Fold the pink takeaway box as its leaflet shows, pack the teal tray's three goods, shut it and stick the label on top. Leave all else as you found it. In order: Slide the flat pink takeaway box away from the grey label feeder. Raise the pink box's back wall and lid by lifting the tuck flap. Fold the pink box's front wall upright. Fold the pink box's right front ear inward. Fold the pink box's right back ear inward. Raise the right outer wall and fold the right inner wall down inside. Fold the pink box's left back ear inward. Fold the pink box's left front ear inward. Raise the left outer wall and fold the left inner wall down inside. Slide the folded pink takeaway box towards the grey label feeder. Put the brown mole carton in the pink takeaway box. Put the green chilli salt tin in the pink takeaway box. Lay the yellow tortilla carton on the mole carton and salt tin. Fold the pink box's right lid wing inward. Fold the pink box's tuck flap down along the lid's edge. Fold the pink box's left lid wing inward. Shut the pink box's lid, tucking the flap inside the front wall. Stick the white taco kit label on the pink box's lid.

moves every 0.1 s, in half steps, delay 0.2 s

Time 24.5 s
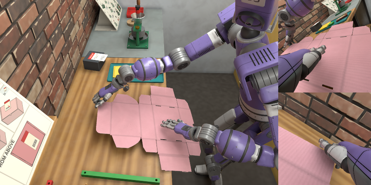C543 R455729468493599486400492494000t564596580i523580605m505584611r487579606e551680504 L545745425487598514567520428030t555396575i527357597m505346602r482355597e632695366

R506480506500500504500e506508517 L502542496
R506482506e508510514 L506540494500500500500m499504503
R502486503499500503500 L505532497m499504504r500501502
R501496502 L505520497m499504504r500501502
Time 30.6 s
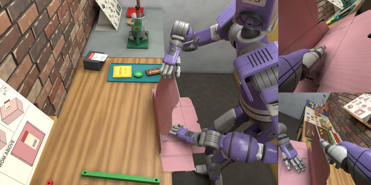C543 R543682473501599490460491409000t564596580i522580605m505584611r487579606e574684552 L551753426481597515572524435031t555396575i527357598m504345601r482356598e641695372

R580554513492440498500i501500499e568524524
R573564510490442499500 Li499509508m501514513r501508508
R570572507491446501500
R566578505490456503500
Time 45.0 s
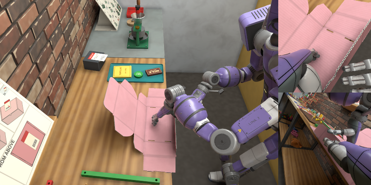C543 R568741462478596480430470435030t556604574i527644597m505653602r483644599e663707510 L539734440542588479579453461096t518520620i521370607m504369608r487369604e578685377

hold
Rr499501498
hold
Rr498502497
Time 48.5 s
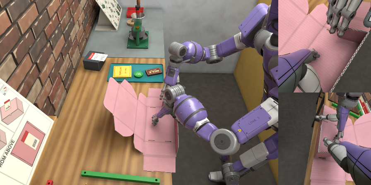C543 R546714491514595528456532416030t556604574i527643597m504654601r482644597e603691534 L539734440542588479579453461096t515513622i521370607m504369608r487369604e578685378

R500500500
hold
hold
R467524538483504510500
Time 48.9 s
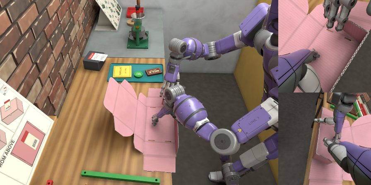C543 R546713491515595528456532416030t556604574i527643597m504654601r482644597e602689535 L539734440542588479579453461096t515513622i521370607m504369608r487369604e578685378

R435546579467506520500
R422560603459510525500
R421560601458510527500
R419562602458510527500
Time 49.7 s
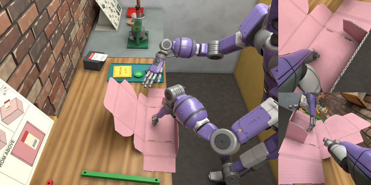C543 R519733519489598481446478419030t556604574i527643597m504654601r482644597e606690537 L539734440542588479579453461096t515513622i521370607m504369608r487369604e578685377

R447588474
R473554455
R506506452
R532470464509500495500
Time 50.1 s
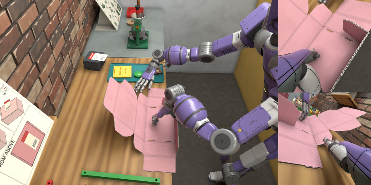C543 R509749516484596476446471421030t556604574i527643597m504654601r482644597e592687527 L539734440542588479579453461096t515514622i521370607m504369608r487369604e578685377

R542448477516500488500i500500501
R544436476527500479500
R543424463537500473500i500501500
R535424446541500471500i500499501
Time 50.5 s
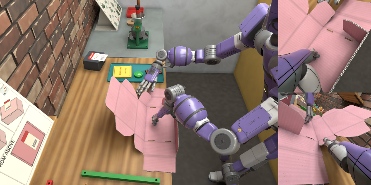C543 R517740510491599488444485419030t556604574i526643598m504654601r482644597e605693532 L539734440542588479579453461096t515513622i521370607m504369608r487369604e578685378

R528430430539500472500i501498502
R521448418532500476500i502502496
R515468412525498480500i503505493
R509486437513498487500i501504494m503501499
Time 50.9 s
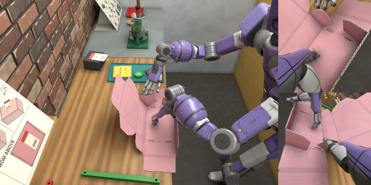C543 R525726499510598516443519420028t556604574i526639602m502652603r482644597e599689533 L539734440542588479579453461096t515513622i521370607m504369608r487369604e578685378

R505494481502500496500i500499500
R502480515494500501500i499499500m502501499
R499452529493500504500i500503496m501501499
R495434522495498503500
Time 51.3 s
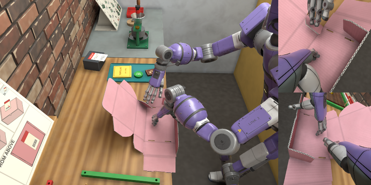C543 R527722492514597521445525421027t556604574i526638603m505653602r482644597e596688530 L539734440542588479579453461096t515513622i521370607m504369608r487369604e578685378

R497436511m500501498
R497454502m499500500
hold
R498498501
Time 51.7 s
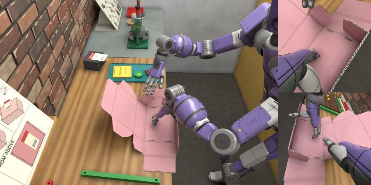C543 R526710495512597519445522420029t556604574i527640601m505654601r482644597e594684533 L539734440542588479579453461096t515513622i521370607m504369608r487369604e578685378

Rm500499501
hold
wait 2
R497502499
hold
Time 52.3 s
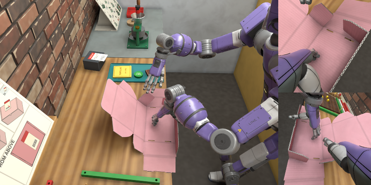C543 R526710495513597519445523420028t556604574i527640601m504653602r482644597e594684533 L539734440542588479579453461096t515513622i521370607m504369608r487369604e578685378

hold
R505506504498500501500
R540526525493494504500e552524525
R578548549487488505500
R600558561484484508500
R601558563483484510500i500503496
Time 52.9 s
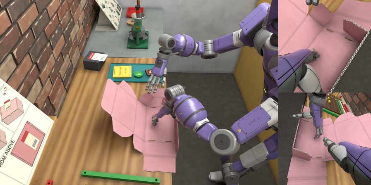C543 R537716502509599513449516416028t556604574i527640601m504653602r482644597e604688538 L539734440542588479579453461096t515513622i521370607m504369608r487369604e578685377

R600560561485484509500
R600564561484484508500e633496535
R590572553482486513500e626500511
R579588546480490521500
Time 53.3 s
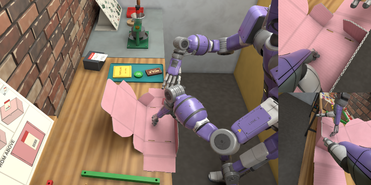C543 R557728514500600501458501409029t556604574i526641601m504653602r482644597e632689549 L539734440542588479579453461096t514513622i521370607m504369608r487369604e578685377

R559608532479494531500
R542624524478498537500i500499500
R516620516480500533500i500503496
R494608513487500524500
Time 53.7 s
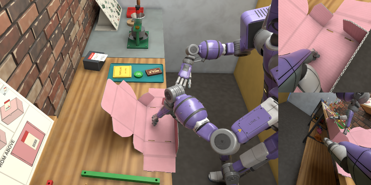C543 R567750520478596485463477410028t556604574i526639603m504653602r482644597e653693543 L539734440542588479579453461096t514513622i521370607m504369608r487369604e578685377

R459566509495498515500
R439522507
R452476506i501503496
R478454502i500499500r500499501
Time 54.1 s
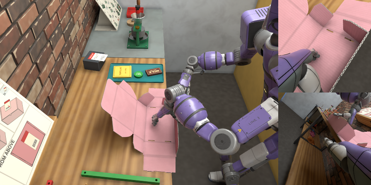C543 R559761521469593480467470411029t556604574i526641601m504653602r483644597e646700536 L539734440542588479579453461096t514513622i521370607m504369608r487369604e578685377

R472458503i501503496
R454468504r500499501
R452462510499502494500r500500501
R466442513497502488500
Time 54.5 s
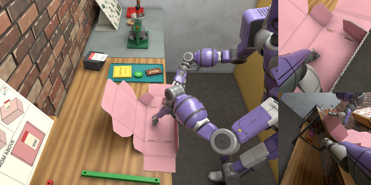C543 R553753522470593481466471410028t556604574i526640601m504653602r483643599e641698538 L539734440542588479579453461096t514513622i521370607m504369608r487369604e578685378

R484428505498504485500i500499500r499502499
R498424492499504482500i500503496
R504428476499504482500m499502498r500501499
R503432466499504482500m499503497r500501499
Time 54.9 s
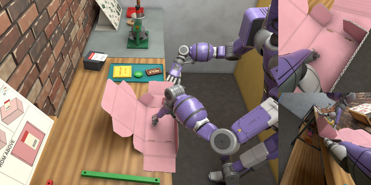C543 R550738522480596481461474412027t556604574i526640602m505651604r482645598e637694544 L539734440542588479579453461096t515514622i521370607m504369608r487369604e578685378

R501438455498504485500m500503497r500499500
R499442447499502487500m500501498r500499500
R496450439501500490500i500499500m501500500
R494456436504500495500i500503496m501501498
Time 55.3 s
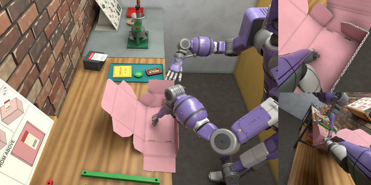C543 R551727514489598481456478413028t556604574i526641600m504652604r482644598e636691547 L539734440542588479579453461096t515514622i521370607m504369608r487369604e578685377

R493466439503500498500m501503495
R495476445503500498500m501503496
R496488465m501503496
R496496486i500499500m501503496
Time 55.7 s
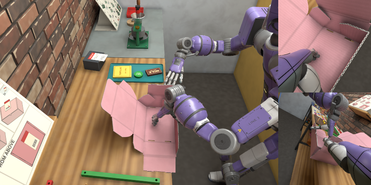C543 R550720502492598485456483412028t556604574i526641600m504653602r482645597e632691547 L539734440542588479579453461096t515514622i521370607m504369608r487369604e578685377

Ri501503497m501501498
Rm501501498
Ri501503496m500501500
Rt510493504i499497503m500499502r500500501
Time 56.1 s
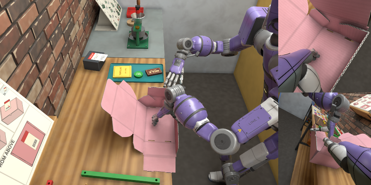C543 R550719500492599485456483412029t556604574i527642599m504654600r482645597e631691546 L539734440542588479579453461096t515514622i521370607m504369608r487369604e578685377

Rt522468521i497485514m500489511r501495506
Rt513438538i496479517m500474519r503484514
Rt479416544i496472517m500462519r504478517
Rt442416528i497479511m500471512r504475515
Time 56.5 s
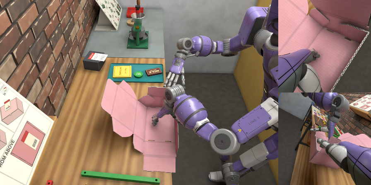C543 R550719500492598484456482412055t575559605i523623616m504634617r484633608e631691546 L539734440542588479579453461096t515514622i521370607m504369608r487369604e578685377

Rt451446511m500483506
Rt469473498m500488502r501486506
Rt489490497m500490501
Rt494496498m500493500
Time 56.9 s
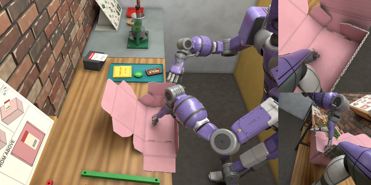C543 R550719500492598485456483412096t520490624i521606624m504606625r487610621e631691546 L539734440542588479579453461096t515514622i521370607m504369608r487369604e578685377

Rr500498500
Rt498503501i500498501m500495500r500496500
R491500485492512507500t499504502i500495502r500495500
R480496463480534514500r500496500e538538458
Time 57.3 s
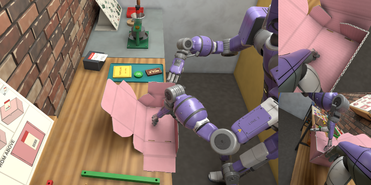C543 R550719500491598484455482412096t515489623i521605624m504599626r487605622e631691546 L539734440542588479579453461096t515514622i521370607m504369608r487369604e578685377

R474494448471550522500m500501500e557554435
R470492443471554525500m500503499e562560416
R476494449479552520500m500503500e552554413
R482494455489548509500i500502499m500502500e536546408
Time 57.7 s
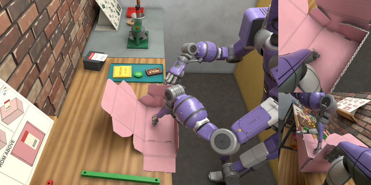C543 R545718491473593473436462433092t515492624i521599626m504599625r487602622e641700535 L539734440542588479579453461096t515514622i521370607m504369608r487369604e578685377

R487496459497544502500e524540404
R488498461500544500500i501503498e517536392
R490502460498540497500e511530398
R490506460491532493500e503518424
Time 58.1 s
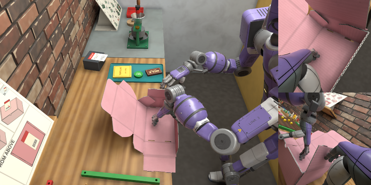C543 R541717482461590481418457462093t515492624i520599625m504601625r487602622e647709516 L539734440542588479579453461096t514514622i521370607m504369608r487369604e578685378

R487512466485522490500i502504499e493508462
R485516472478514487500e487504489
R486520476473510486500i502503500e484500508
R486522480471508483500e483498518
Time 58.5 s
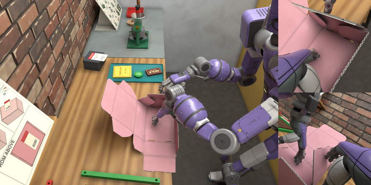C543 R539718475464590475411459480095t515492624i521602624m504601625r487602622e646711505 L539734440542588479579453461096t514514622i521370607m504369608r487369604e578685377

R483522487467508480500e475496529
R478526495463508478500i501499501e471496534
R481522500471506483500i500498501e477496523
R488516500487502489500
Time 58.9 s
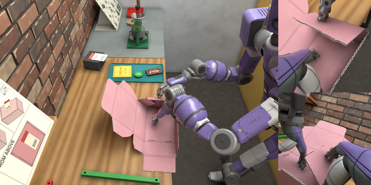C543 R537722472473586456405468495096t515490624i522604625m504602625r487602622e642711510 L539734440542588479579453461096t514513622i521370607m504369608r487369604e578685377

R495512499t500503501i499498501 Lt516500500
Rt500504501 Lt514501500
Rt500502500 Lt510502500i500502502m501505506r500502502
Rt500510502i499495501m499495501r500494500 L509494495t494515492i500508507m500509508r500507507
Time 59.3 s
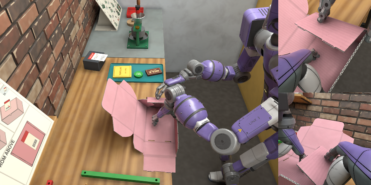C543 R536722473474585453405469497096t515490624i521601626m505602624r487602622e641710511 L539734440542588479579453461096t527514622i521370607m504369608r487369604e578685377

Rt500519504i499491502m499492501 L510456494t488520487i500502501m500506505r500502502
Rt500517503m499493501 L501418497499500494500t490518486i500497497m500503500r500497498
Rt500510502i500496500m499493501r500497500 L483390503503500505500t494510490m500496495r500495496
Rt500503501i500500499m500495501 L450398507511496522500m500495496
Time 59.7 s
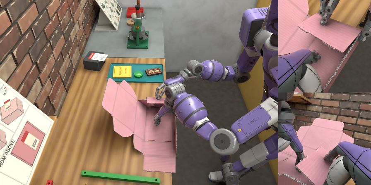C543 R536722472474585453405469497084t515498626i521594627m504600625r487596622e641711511 L539722440543587479578452461096t517534609i521372608m504374612r487371606e576683377

Rt500501500i500502499r500498500 L416420511518494541500
Rt500499500i500503499m500496501 L392440514524492551500e490478483
Rt500502501i500502499 L384444513525492557500
Rt500503501i500501499 L384446513526490559500
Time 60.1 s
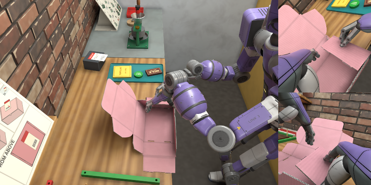C543 R536722472474585453405469497086t516496625i521594627m505599625r488594622e641710511 L524708442521597489589476460096t515536606i521370607m504370609r487369605e572677375

Rt500504501m499495500 L385448515527492561500
Ri500500499 L384452516521494546500
L377452520
L374452524
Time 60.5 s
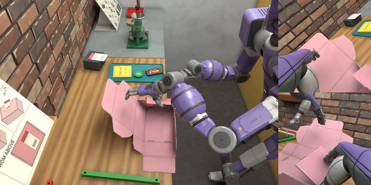C543 R536722472474585453405469497085t516497626i521594627m504600625r488594622e641711511 L499697445484598506592517465096t515536606i521370607m504370609r487369605e571676375

Ri500501499 L376456526501500502500
L382480522
Rt500502501i500502499m500496501 L397514515
Ri500502499 L421546508
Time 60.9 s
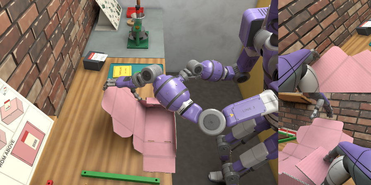C543 R535722472474585453405469497085t516497626i521594628m504599625r488594622e641710511 L471689450482598507592520465096t515536606i521370607m504370609r487369605e562663391

Ri500502499 L451566504
Ri500502499 L478566502
L492544498
hold
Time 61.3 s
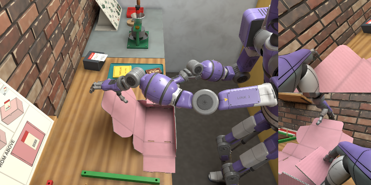C543 R536722472474585453405469497085t516497626i521594627m505599625r488594622e641711511 L463699451481598507592520465096t515536606i521370607m504370609r487369605e560658404

Rt499500500i500503499m499497501
Rt499499500i500504499
Rt499498500
Ri500505499m499501501r500508500
Rt500497499i500506498m499502500 L498504501
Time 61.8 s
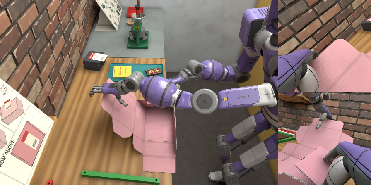C543 R536722472474585453405469497087t515495625i521595627m505599625r488594622e641711511 L462701450481598507592521465096t515536606i521370607m504370609r487369605e560659404

Ri500507497 L497504502
hold
Ri500506497m499500501
Ri500506497
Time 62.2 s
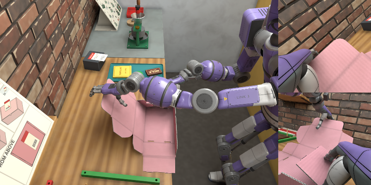C543 R536722472474585453405469497092t515493624i521598627m504602624r487601622e641711511 L462701451481598507592521465096t515536606i521370607m504370609r487369605e560658405

Ri500506496
Ri500506496m499498501 Lt509493506i500498499m500499500
Ri500503498m499497501 Lt542467511i502494497m500494500r500498499
Ri500499501 Lt564434501i504490493m500489500r498494498
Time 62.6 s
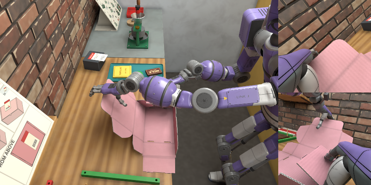C543 R536722472474585453405469497096t515492624i521602625m504603625r487602622e641711511 L462701451481598507592521465096t515536606i521370607m504370609r487369605e560658405

Ri500497502 Lt554407478i505492494m500481494r497492497
Ri500497502m499496501 Lt512401461i504493494m501484494r496490494
Rt500501500i500498501 Lt479426466i502496496
Rm499495501 Lt473460480m500501501r498498499
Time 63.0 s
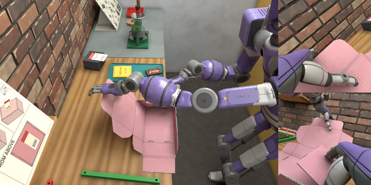C543 R536722472474585453405469497096t515492624i521603625m504603625r487602622e641711511 L462701451481598507592521466069t587437592i526358599m504348603r484359600e560658405

Lt487488495i499505505m500502502
Rt500501501 Lt494498501i498525515m500518512r500509507
Rm499494502 Lt500502504i497547513m500542515r502529515
Lt502505505i497549502m500553509r504550511
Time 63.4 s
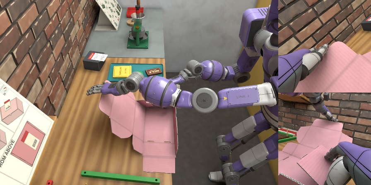C543 R536722472474585453405469497095t515492624i521601625m504603625r487602622e641711511 L462701451481598507592521465030t563399574i526361601m504349605r482357600e560658405

Lt501503503i498534492m500546494r503547498
Rm498494501 Lt501502501r502531494
Rt500502501 Lt502501500
Rm498493501 Lt501502501r500506498
